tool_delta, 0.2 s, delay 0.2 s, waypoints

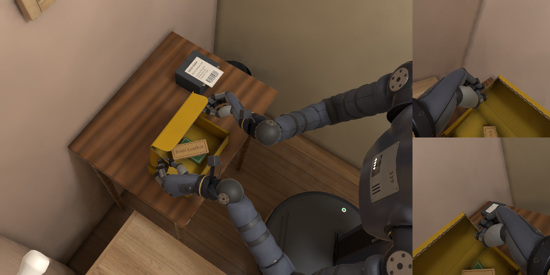R 34 1091 601, -87 49 8, 6 -6 100, 1, tips 17 38 124, 21 57 126, 3 52 125, -12 52 121, -28 50 109. L -84 1091 420, -41 49 77, 90 7 44, 1, tips 17 -41 124, 22 -59 128, 4 -54 125, -12 -50 121, -28 -49 110. Base. Camera 1264, 3 91 42, 100 -3 0

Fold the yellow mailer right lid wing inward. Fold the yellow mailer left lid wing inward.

R461481498497517490499t498510496i499490497m500497498r500500500l500501500 L463518499504517509499t499489496i498517495m500503498r500501501l500499500 B500500500
